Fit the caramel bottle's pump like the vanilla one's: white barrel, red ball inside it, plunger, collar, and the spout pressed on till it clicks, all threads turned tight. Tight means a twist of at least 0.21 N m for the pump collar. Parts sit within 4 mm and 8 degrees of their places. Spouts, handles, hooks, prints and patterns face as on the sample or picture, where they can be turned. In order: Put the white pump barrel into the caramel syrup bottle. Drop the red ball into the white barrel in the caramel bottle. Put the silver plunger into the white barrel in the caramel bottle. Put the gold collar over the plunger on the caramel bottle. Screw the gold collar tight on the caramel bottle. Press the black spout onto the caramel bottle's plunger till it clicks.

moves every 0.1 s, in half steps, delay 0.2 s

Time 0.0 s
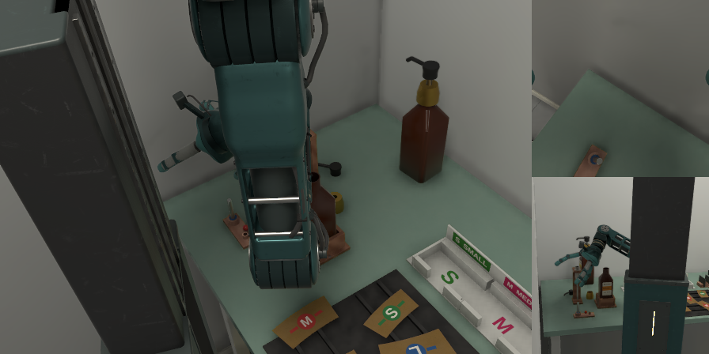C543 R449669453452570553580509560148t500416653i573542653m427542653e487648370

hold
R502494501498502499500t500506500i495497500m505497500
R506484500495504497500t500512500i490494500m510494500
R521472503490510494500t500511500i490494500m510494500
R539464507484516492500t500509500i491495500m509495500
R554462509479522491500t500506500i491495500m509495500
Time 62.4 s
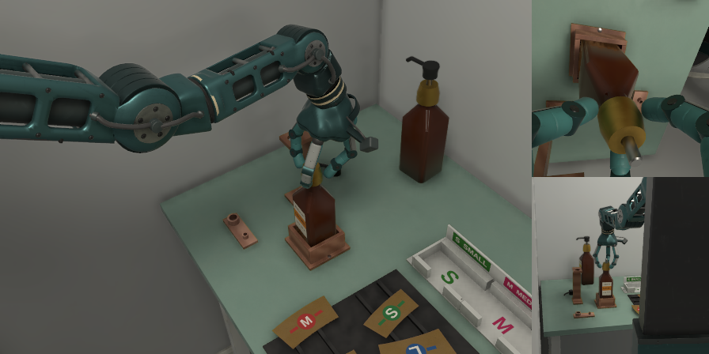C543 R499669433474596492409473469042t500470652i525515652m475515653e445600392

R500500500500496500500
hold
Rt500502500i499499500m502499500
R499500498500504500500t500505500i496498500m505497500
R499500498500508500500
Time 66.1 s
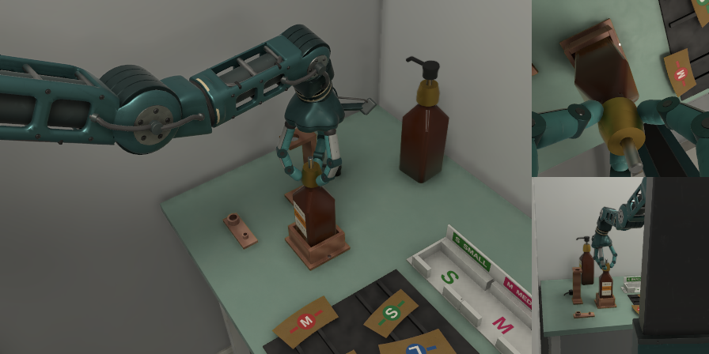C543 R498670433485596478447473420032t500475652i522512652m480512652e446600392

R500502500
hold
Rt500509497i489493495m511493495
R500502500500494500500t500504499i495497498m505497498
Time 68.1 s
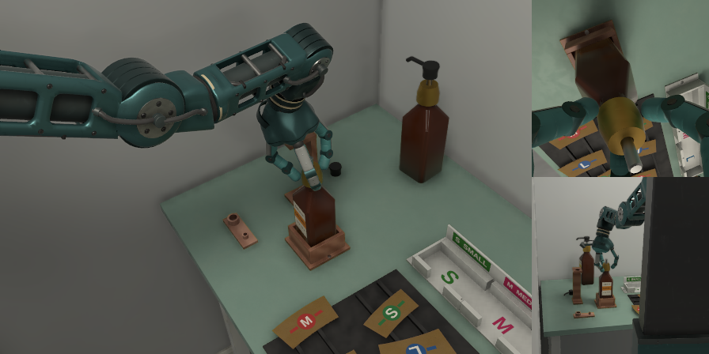C543 R498670432527596494594473479042t500470652i525514652m475515653e447598392

R502500496498378501500
R502500496500378500500
R503500497500378500500
R502500499500378500500
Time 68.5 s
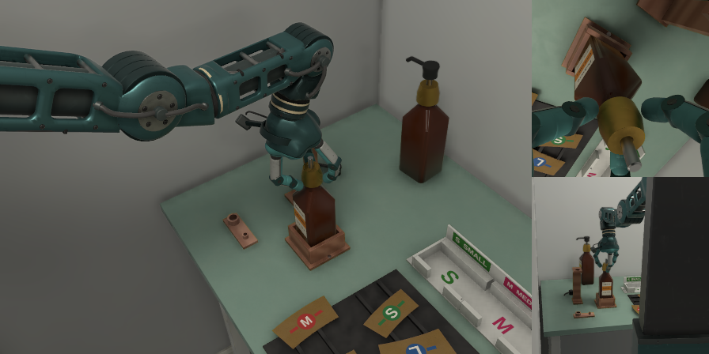C543 R498670432520596519569473567042t500470652i525514652m474515653e448597393

R503500500500378500500
R503500500500378500500
R504500502499378498500
R504500502499378498500
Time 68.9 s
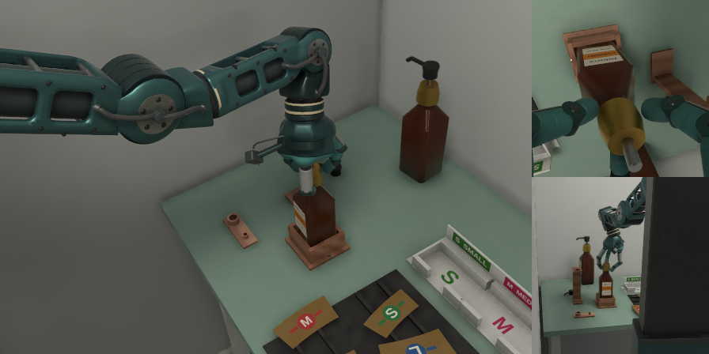C543 R498670432498596528493472596042t500470652i525514652m474515653e447598393

R503500503500378500500
R503500503500378500500
R503500503500378500500
R501500504500378500500
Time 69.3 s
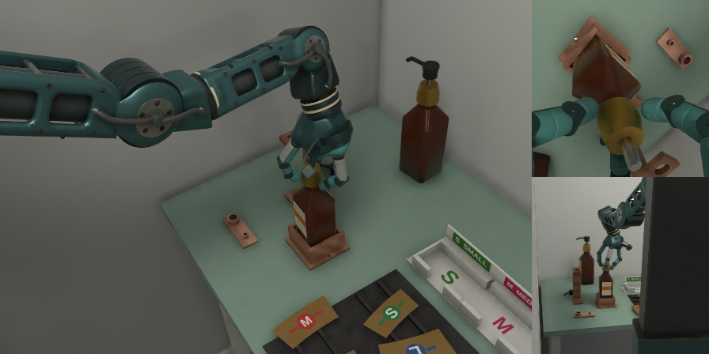C543 R499670432478596516421473555042t500470652i525514652m474515653e446599393

R501500504502380499500
R500500503502390499500
R500500503502406499500
R498500501500440500500
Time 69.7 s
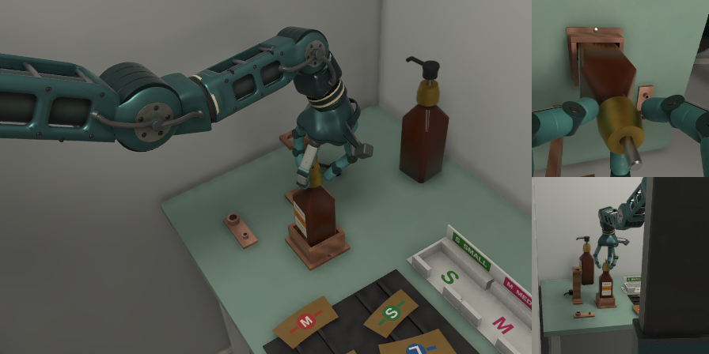C543 R499670432474596494406473478042t500470652i525514652m474515653e445600392

R500500500500474500500
hold
hold
R499500498500506500500t500501500i499499500m502499500
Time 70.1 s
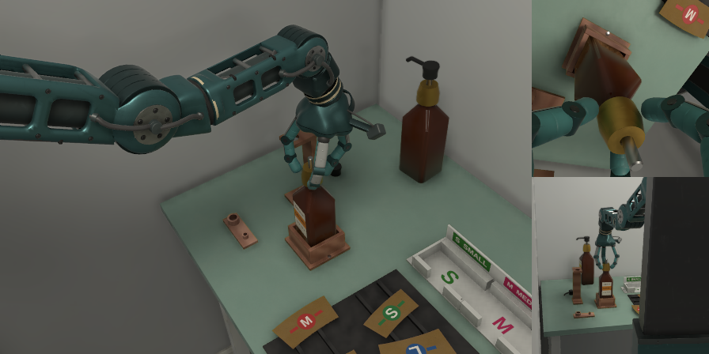C543 R499670433477596487416473453042t500470652i525514652m474515653e445600392

R499500498500510500500t500505500i496498500m505497500
R500500500500512500500
R502500499500518500500t500505500i496498500m505497500
R500500497500542500500t500501500i499500500m501499500
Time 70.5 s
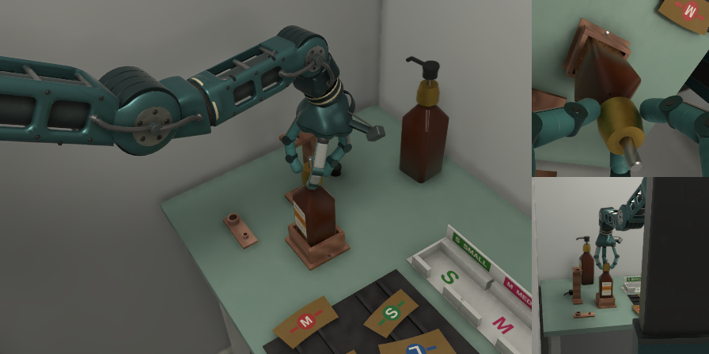C543 R499670432476596488414473457037t500473652i523513652m477513653e445601392

R499502496500572500500t500504498i494497497m506497497
R499502496500598500500t500509496i489494495m511494494
R499502496498614501500t500510496i488493495m512493494
R499500496498620501500
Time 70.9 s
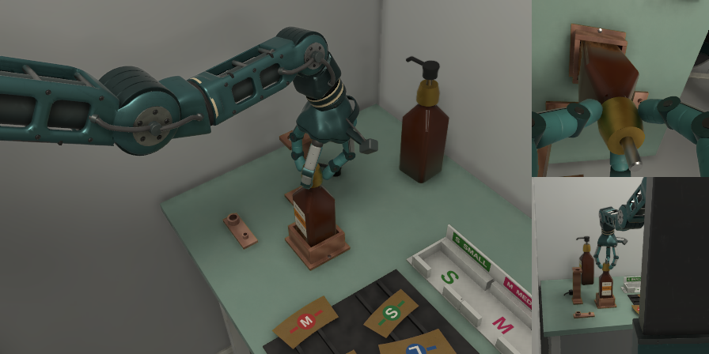C543 R499670432473596498404473492034t500474652i522513652m479512652e445601392

R498500494500622500500t500510496i487493494m512493494
R496500495499622498500t500511496m513493494
R495502497500622500500
R496502498498622501500
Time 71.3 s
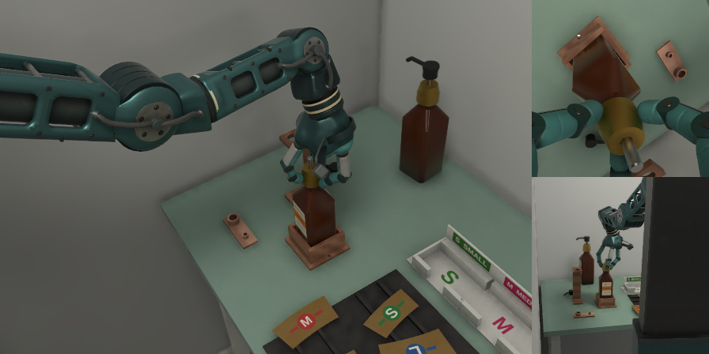C543 R499670432481596520432473568033t500475652i521512652m479512652e446600392

R496502498498622501500
R494500500498622501500
R494502502500622500500
R495502504500622500500
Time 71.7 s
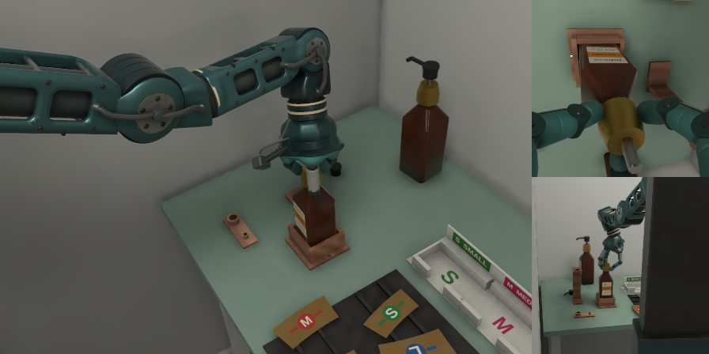C543 R498670432503596527508473596032t500475652i521512652m479512652e447597394

R497502503500622500500
R497502503501622502500
R498502504501622502500
R500502506500622500500
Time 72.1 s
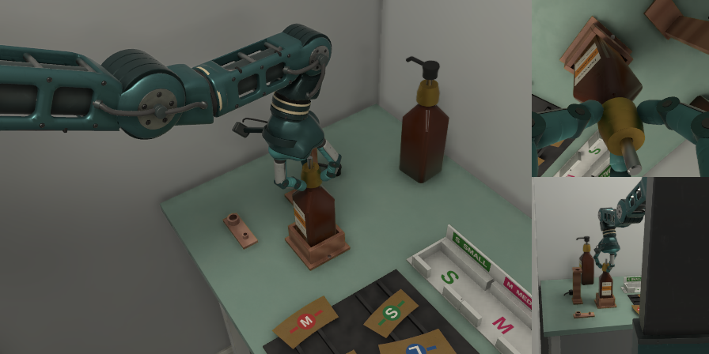C543 R498670432524596512585473546032t500475652i521512652m479512652e448596394

R501502504500622500500
R501502504502624499500
R503502503502624499500
R504502505500622500500
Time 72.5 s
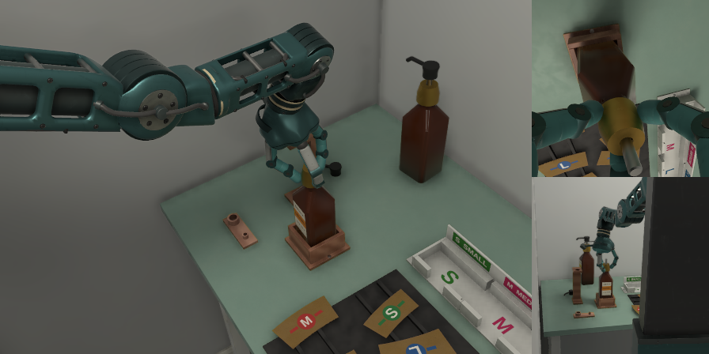C543 R498671432525596489589473464032t500475652i521512652m479512652e448597393

R505502503500622500500
R504502502500622500500
R506502500502622499500
R506502500499622498500
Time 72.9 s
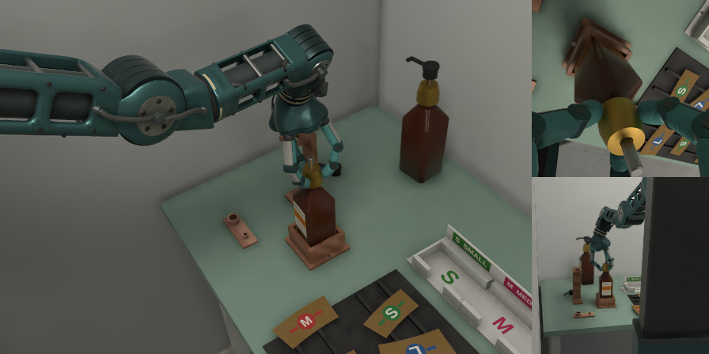C543 R498671432508596474529473408032t500475652i521512652m479512652e447598392

R504502499499620498500
R504504499500608500500
R504504499502588499500
R502502499500552500500
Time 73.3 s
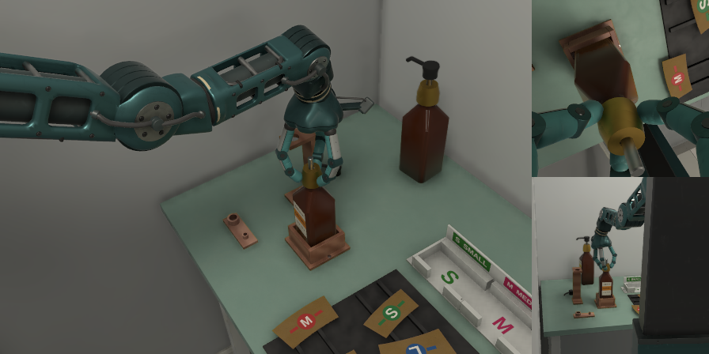C543 R498671433486596477451473417032t500475652i521512652m479512652e446600392

R500502500499520498500
hold
hold
R499502498498494501500t500509496i488492495m511493495
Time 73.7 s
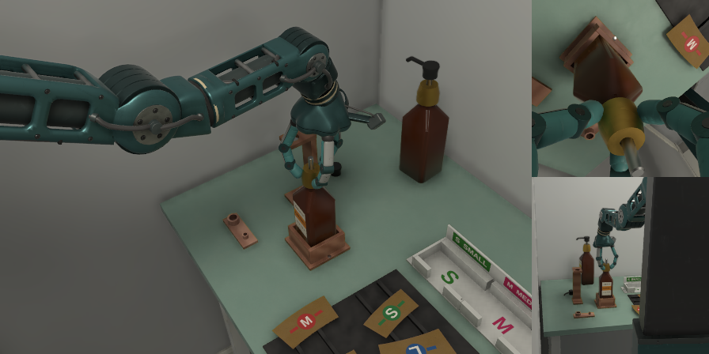C543 R499671433482596481433474431032t500475652i522512652m479512652e446600392

R499502498498490501500t500504499i495496498m505497498
R500502500500488500500t500499500i501500500m499500500
R500502500500482500500
R497502500500456503500t500498500i501501500m499501500
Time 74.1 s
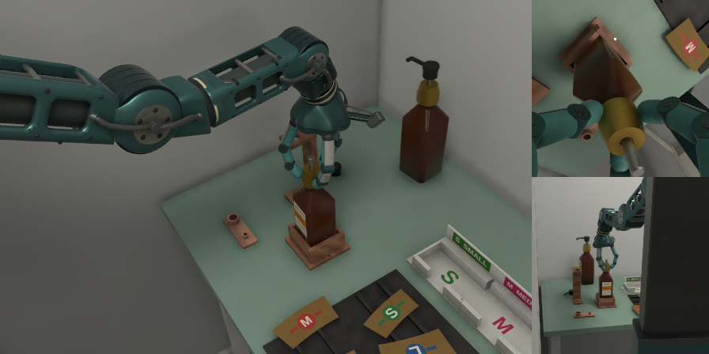C543 R499671433483596480436474428034t500474652i522513652m479512652e446600392

R496500501500428503500t500498500i501501500m499501500
R496498501500402500500t500498500
R494496500500386500500
R494498500500380500500m498501500
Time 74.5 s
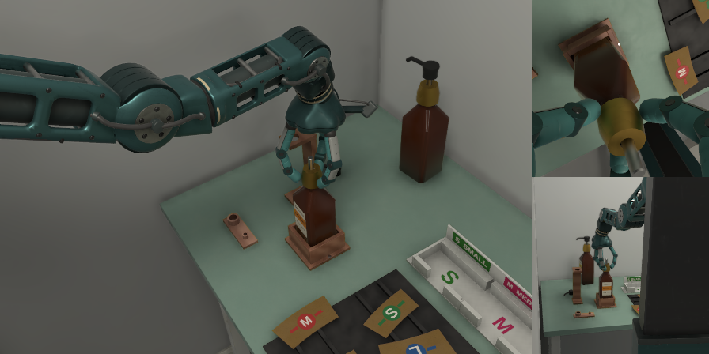C543 R498671433490596475467473410038t500472652i524514652m477513652e446600392

R496498498501378502500i501500500
R496500498501378502500
R497500497501378502500
R497500497500378500500
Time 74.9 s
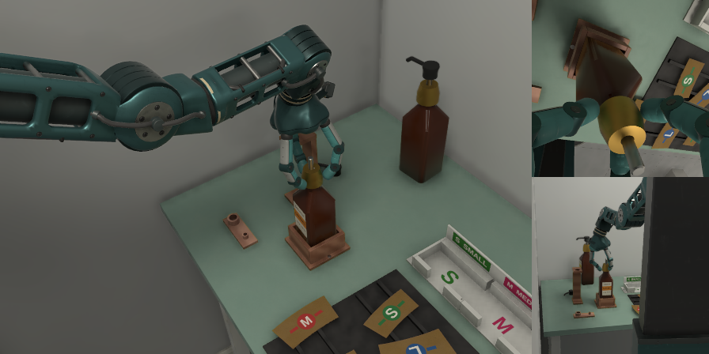C543 R498671432516596478556473422041t500471652i525514652m475514652e447599392

R499498496500378500500t500499500i501500500
R499500496500378500500
R500500497500378500500m499500500
R502500496498378501500
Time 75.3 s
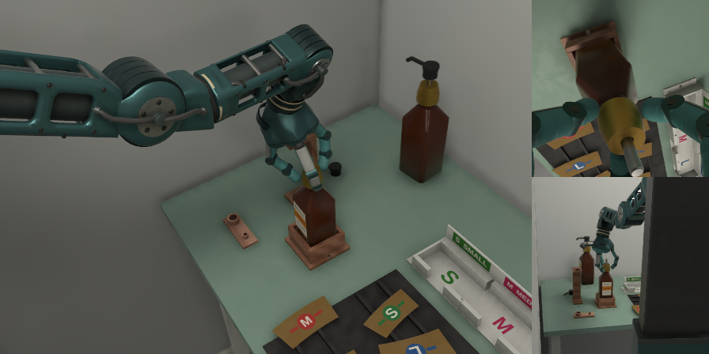C543 R498671432527596498596473494042t500471652i525515652m475514652e447598393

R502498496498378501500
R503498497500378500500
R502500499500378500500
R502500499500378500500
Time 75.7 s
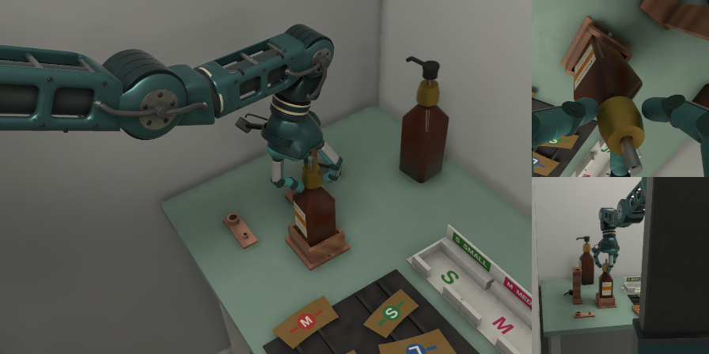C543 R498671432521596517573473562042t500470652i525515652m474515652e448596393

R503500500500378500500
R504500502500378500500
R504500502500378500500
R504500502499378498500
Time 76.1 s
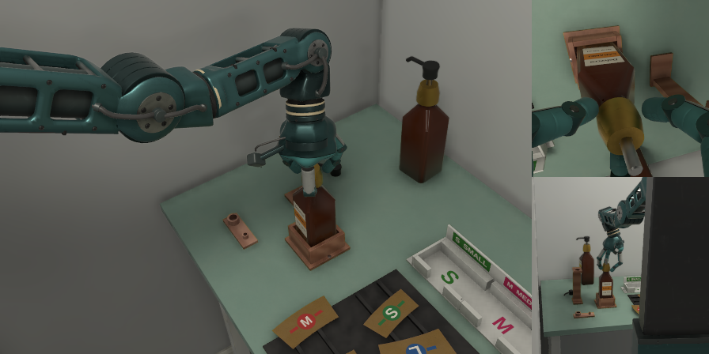C543 R498671432496596527488473595042t500470652i525515652m474515652e447597393

R503502500499380498500
R501500504500378500500
R501500504500378500500
R501500504502378499500
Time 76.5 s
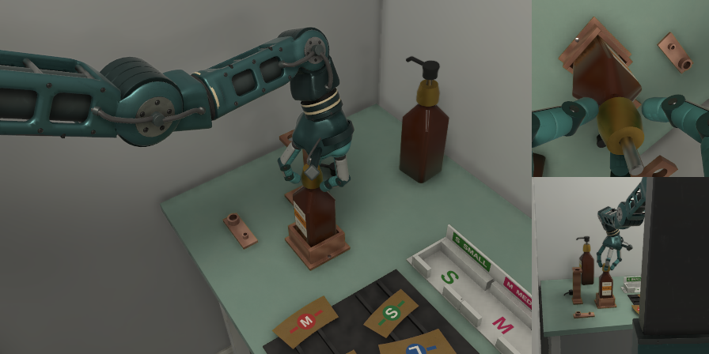C543 R498671432477596514419473552042t500470652i525515652m474515652e446599393

R501500504502380499500
R500500503500394500500
R501500502500412500500
R500500500500448500500
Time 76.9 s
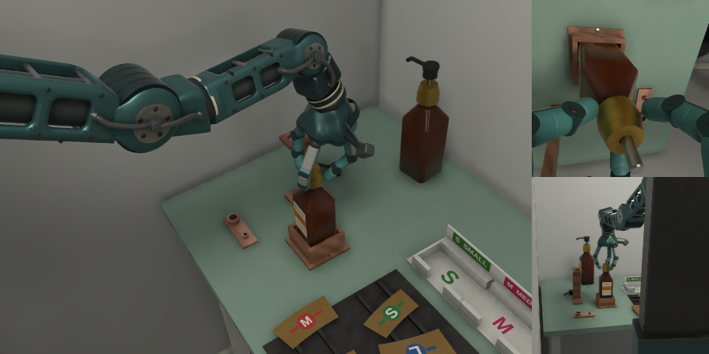C543 R499671433474596495405473482042t500470652i525515652m474515652e445600392

R502500499502480499500
hold
hold
R500500500500506500500t500502500i498499500m502499500
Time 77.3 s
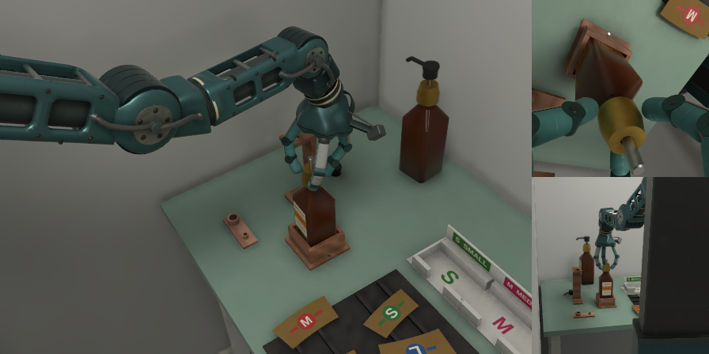C543 R499671432477596487416474453042t500470652i525515652m474515652e445600392

R500500500500510500500t500504500i496498500m504498500
R500500500500512500500t500504500
R499500498500518500500t500504500i496498500m504498500
R499500498498542501500t500502500i500500499m504498500
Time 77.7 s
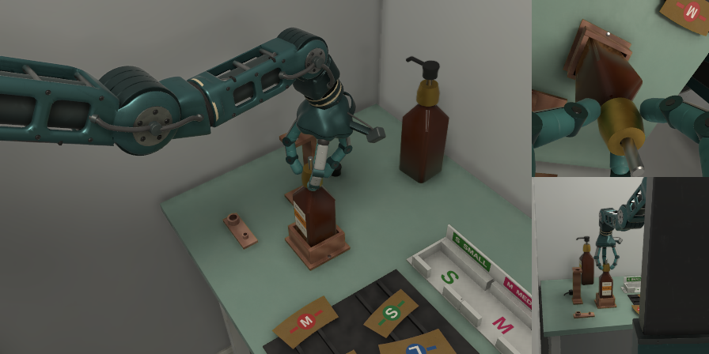C543 R499671432476596488414474457037t500473652i523513652m477513652e445601392

R500500497498570501500t500506497i491495496m508495496
R499500496500598500500t500513494i482490491m517490491
R499502493500614500500t500517493i479488490m520489489
R498500494500620500500t500514495i482490492m516491492
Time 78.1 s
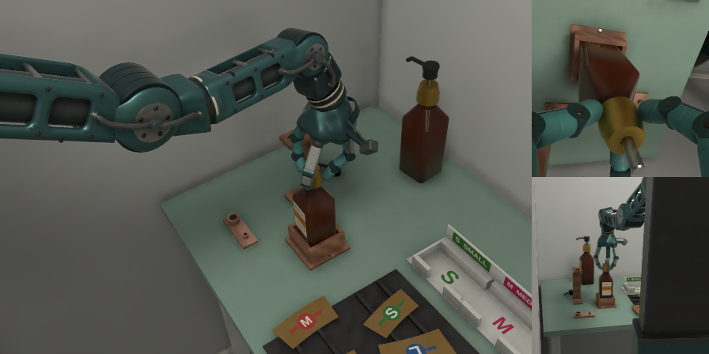C543 R499671432473596500404473501033t500475652i522512652m479512652e445600392

R498500494500622500500t500516493i481489490m518489490
R496502495500622500500t500518492i479487488m521488488
R496502498498622501500t500519492i477486488m522487488
R494500500498622501500i477486488
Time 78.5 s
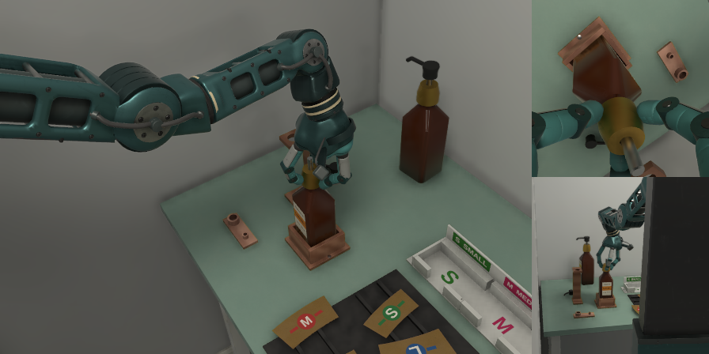C543 R499671432481596520431473567032t500475652i521512652m480512652e446600392

R494500500498622501500i477486488
R494502500500622500500
R496502501500622500500
R496502501500622500500
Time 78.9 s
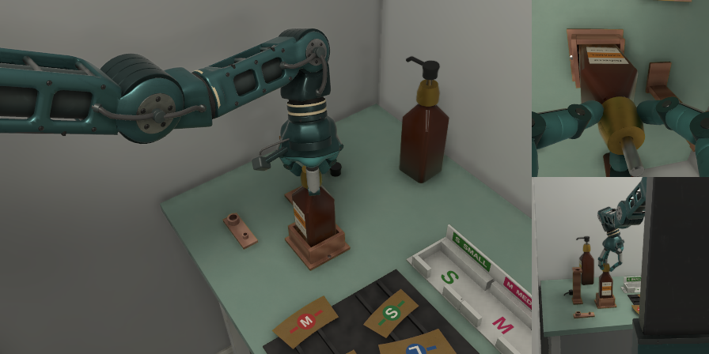C543 R498671432503596527508473596031t500475652i521512652m480511651e447598394

R495502504501622502500
R497502505501622502500i478486487m521487488
R500502506500622500500
R500502506500622500500
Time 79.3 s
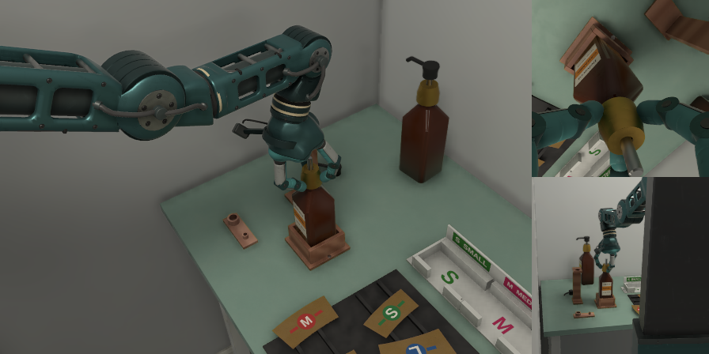C543 R498671432524596513585473546031t500475652i521512652m480512652e448596394

R500502506500622500500i478486487
R501502504502622499500i478486487
R503502503502624499500i478486487
R504502505500624500500i478485487m521487488
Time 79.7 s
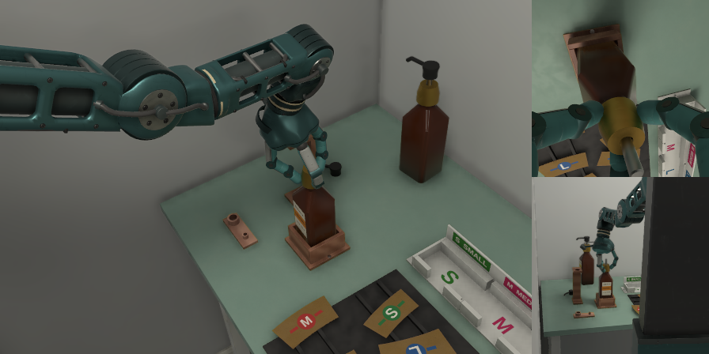C543 R498671432525596489589473464031t500475652i521512652m480512652e448597393

R505502503500622500500i478485487m521487488
R504502502500620500500i478485487m521487488
R506502500502622499500i478485487m521487488
R506502500500622500500i478485487m521487488
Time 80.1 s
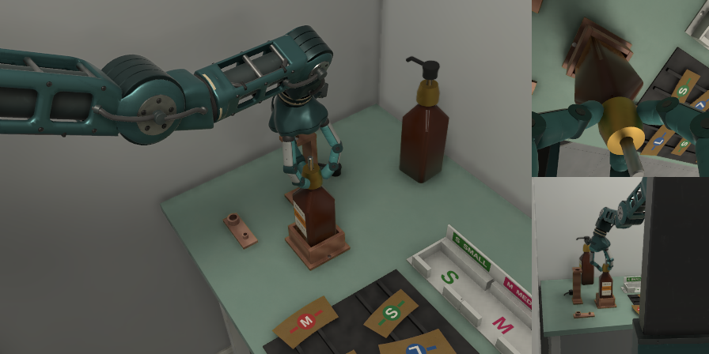C543 R498671433510596475539473412031t500475652i521512652m480512652e447597393

R504502499499620498500i478485487m521487488
R504502499499608498500i478485487m521487488
R504502499500588500500i478485487m521487488
R502502499500552500500i478485487m521487488
